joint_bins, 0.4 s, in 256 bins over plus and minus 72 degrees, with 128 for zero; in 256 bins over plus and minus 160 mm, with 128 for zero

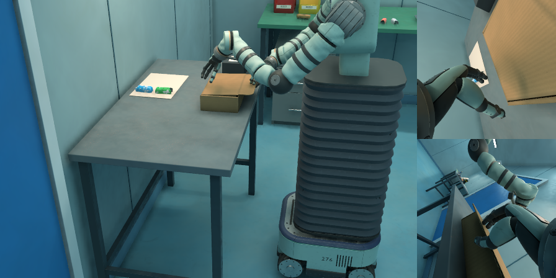R joints 19 45 -56 111 56 -4 -32, 373 -35 77, 46 49 -74, 19 76 62, 30, tips 13 18 104, 18 61 106, 4 61 105. L joints 40 11 -26 89 42 -92 -3, 557 70 131, 35 37 -86, -53 84 15, 75, tips 13 4 104, 18 -83 106, 4 -83 105. Torso joints 316. Base. Camera 121 1932 876, 20 -86 -47, -98 -22 -2

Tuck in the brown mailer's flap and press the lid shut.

128 128 128 128 128 128 128 93 128 128 128 128 128 128 128 128 128 153 121 113 88 138 133 152 237 128 128 128 128 128 128 128 128 128 127 128 128 128
